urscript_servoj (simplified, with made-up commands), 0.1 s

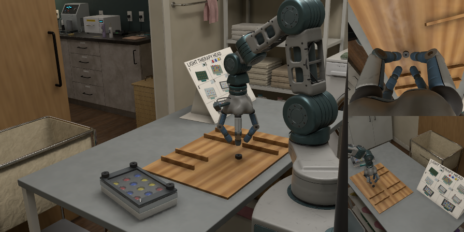R joints 57 -42 2 129 0 49 43, 425 -213 89, 0 0 -100, 53 -85 0, 38, tips 0 -29 157, 28 0 157, 0 28 158, -28 0 157. Torso joints 579. Base. Camera -276 959 634, 61 -73 -32, -78 -63 -5
servoj([1.0024, -0.7397, 0.0400, 2.2492, -0.0042, 0.8519, 0.7578])
rq_move(195)
set_thumb([0.000, -0.029, 0.157])
set_index([0.028, 0.000, 0.157])
set_middle([0.000, 0.028, 0.158])
set_ring([-0.028, 0.000, 0.157])
set_torso([0.579])
set_base([0.000, 0.000, 0.0000])

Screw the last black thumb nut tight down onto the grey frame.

servoj([1.0038, -0.7386, 0.0460, 2.2520, 0.0017, 0.8430, 0.7529])
set_base([0.000, 0.000, 0.0003])
